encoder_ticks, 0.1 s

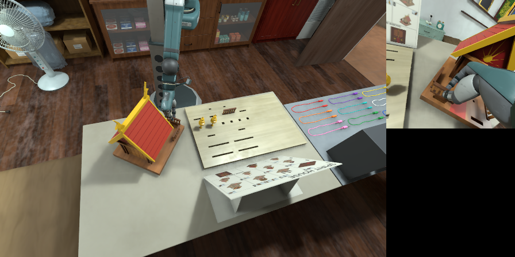R joints 91 59 82 -3 24, 76 -702 888, 24 -13 -96, -34 -94 4, 0, tips 16 38 124, 16 56 125, 7 44 63. Torso joints 706. Base. Camera 155 -1214 1588, 3 55 -84, 99 7 8
3083,2723,2977,2013,2320,0,16,38,124,16,56,125,7,44,63,706,0,0,2048

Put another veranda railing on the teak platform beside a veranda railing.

3081,2727,2977,2006,2315,0,16,46,121,18,48,122,6,44,63,706,0,0,2048
